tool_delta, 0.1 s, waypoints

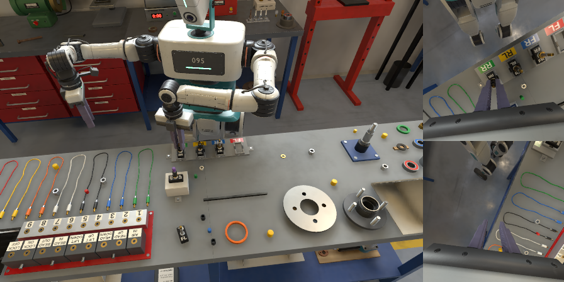R -497 655 737, 0 100 0, 33 0 -94, 34. L -148 736 670, 0 100 0, 96 0 -27, 13. Base. Camera 797, -2 73 68, 100 3 0

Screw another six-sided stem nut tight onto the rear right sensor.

R500500500500500500500 L500500501500500576487 B499500500
